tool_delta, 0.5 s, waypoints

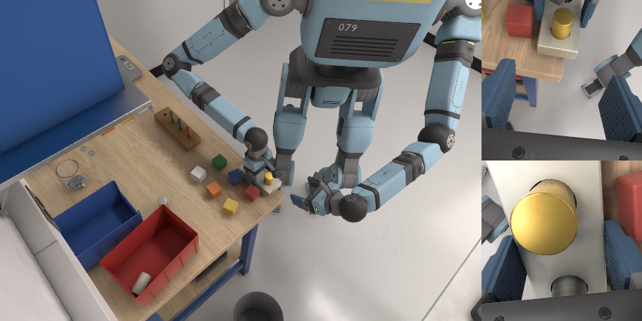R 109 1025 638, 15 98 -14, -69 0 -72, 70. L 234 922 516, -61 53 59, 69 0 72, 77. Camera 1057, 3 83 56, 100 -4 0

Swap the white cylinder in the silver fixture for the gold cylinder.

R499511435498500509490 L500500500
